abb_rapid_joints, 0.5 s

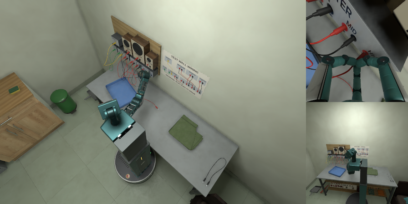R joints 71 64 70 40 -98 88, 365 -614 289, 20 -61 -77, -91 -40 7, 0, tips 0 -10 138, 4 2 134, -9 5 139. Torso joints 555. Base. Camera -473 150 1620, 36 -37 -86, -72 -69 0
MoveAbsJ [71.0,64.1,70.1,39.9,-97.5,88.1], vmax, fine, tool0;
g_MoveTo 0.0;
Set_thumb [0.0,-9.9,137.6];
Set_index [4.2,2.4,134.2];
Set_middle [-8.8,5.1,138.5];
Set_torso [555.4];
Set_base [0.0,0.0,0.0];

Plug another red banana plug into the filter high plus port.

MoveAbsJ [71.5,65.7,65.7,39.8,-95.1,85.8], vmax, fine, tool0;
g_MoveTo 15.5;
Set_thumb [0.0,10.1,119.7];
Set_index [-15.7,-8.5,113.4];
Set_middle [18.3,-10.0,109.6];
